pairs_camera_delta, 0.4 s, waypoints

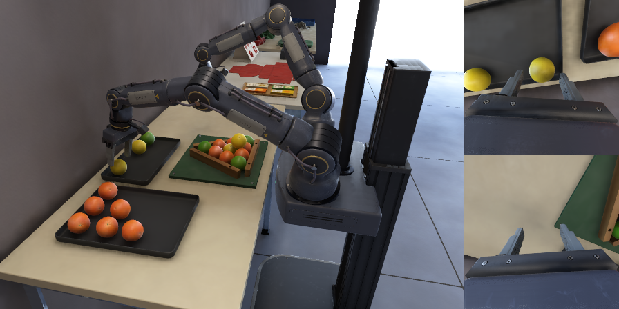R -115 -206 1459, -1 88 48, 29 46 -84, 68. L -384 10 1164, -21 83 52, -46 39 -80, 68. Base. Camera 628, 1 -88 -48

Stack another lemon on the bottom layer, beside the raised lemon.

R: position x=+0 y=+0 z=+0 | L: position x=-8 y=+28 z=+18 | base forward=+0 left=+0 turn_left=+0.0
